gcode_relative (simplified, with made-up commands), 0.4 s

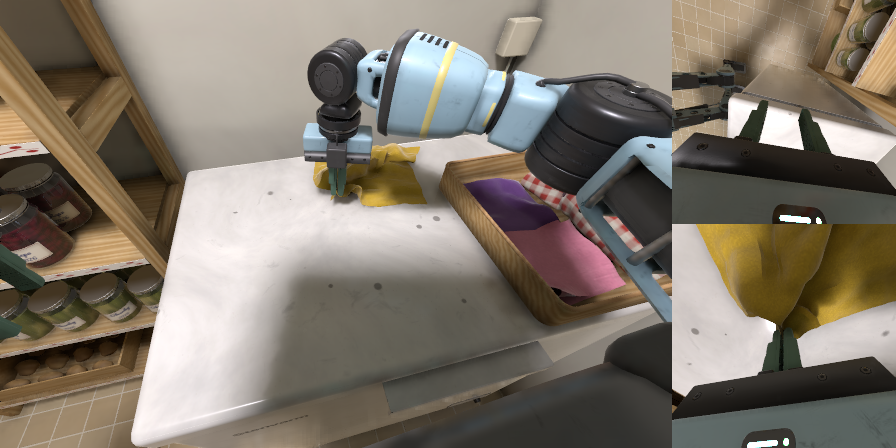R 606 -131 42, -1 1 -100, -33 -94 -1, 2. L 419 262 132, 0 1 -100, 100 0 0, 44. Base. Camera 212 -21 391, 65 -18 -74, -26 -96 0

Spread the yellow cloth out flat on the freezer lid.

T1 G91 G1 X-29.0 Y39.4 Z0.2 A0.1 B-0.3 C15.3 S0.8
